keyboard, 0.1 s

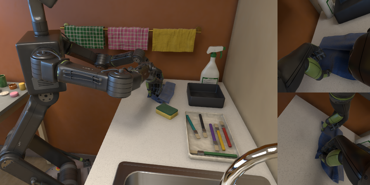R 74 556 1054, 0 100 1, 43 -1 90, 0, tips 18 44 123, 21 58 127, 4 52 125, -12 48 122, -27 49 109. L 109 548 1180, 3 100 1, -91 4 -40, 41, tips 15 -19 124, 21 -75 125, 4 -75 126, -13 -76 122, -28 -78 109. Base. Camera 1483, 0 46 89, 100 0 0

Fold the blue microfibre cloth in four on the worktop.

L> d1 f4 s1 e2
